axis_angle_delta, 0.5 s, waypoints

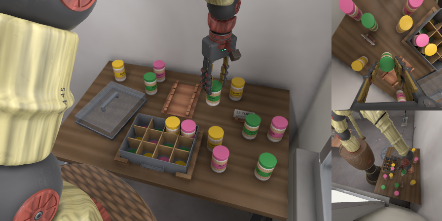R 678 94 151, 1 0 -100, -91 41 -1, 47. Base. Camera 46 -237 766, 52 45 -72, 63 -78 -4

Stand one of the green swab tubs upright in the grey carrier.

position: -9.9 4.9 4.1; rotation: -0.17 0.98 -0.05 0.4; gripper: 4.4
base: 0.0 0.0 0.0
